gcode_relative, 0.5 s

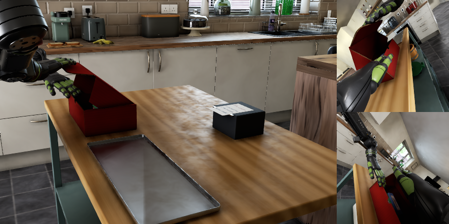R 410 62 129, 41 37 -83, 48 68 55, 30, tips 55 104 74, 26 144 96, 4 153 102, -18 144 97, -40 122 86. L 450 242 22, 13 -31 -94, -31 89 -34, 29, tips 55 -104 74, 27 -143 97, 4 -154 101, -17 -146 95, -41 -127 79. Base. Camera 247 -1030 403, 43 85 -31, 90 -45 1

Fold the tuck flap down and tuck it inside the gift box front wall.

T1 G91 G1 X21.1 Y5.4 Z-55.0 A2.8 B-14.8 C-8.0 S29.9
T1 M100 (index) 1.7 4.4 -5.8
T2 G91 G1 X0.0 Y0.0 Z0.0 A0.0 B0.0 C0.0 S29.3
T2 M100 (ring) -0.7 -0.1 0.4
T2 M100 (little) 1.2 3.6 3.0
